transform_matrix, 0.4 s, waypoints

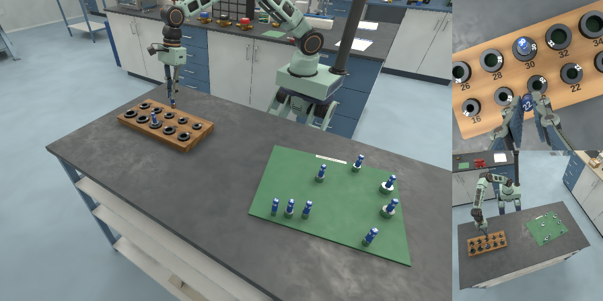R 632 -272 140, 21 1 -98, 7 -100 0, 15. Base. Camera 1169 498 617, -57 -50 -65, -66 75 -1
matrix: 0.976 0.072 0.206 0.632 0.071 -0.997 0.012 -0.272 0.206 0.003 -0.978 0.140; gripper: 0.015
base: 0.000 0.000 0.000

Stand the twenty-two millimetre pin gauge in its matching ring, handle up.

matrix: 0.975 0.070 0.212 0.655 0.071 -0.997 0.007 -0.354 0.211 0.008 -0.977 0.138; gripper: 0.000
